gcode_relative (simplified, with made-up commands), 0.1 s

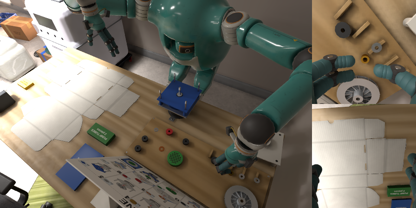R 439 -220 957, 0 0 -100, 0 100 0, 126, tips 0 -75 146, 12 74 147, -12 74 147. L 570 433 784, 0 0 -100, -70 71 0, 25, tips 0 22 129, 12 -20 130, -12 -20 131. Base. Camera 882 392 1406, -51 -40 -77, -55 83 -7

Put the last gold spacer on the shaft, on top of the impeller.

T2 G91 G1 X0.7 Y1.3 Z-1.3 A0.0 B0.0 C0.0 S24.7
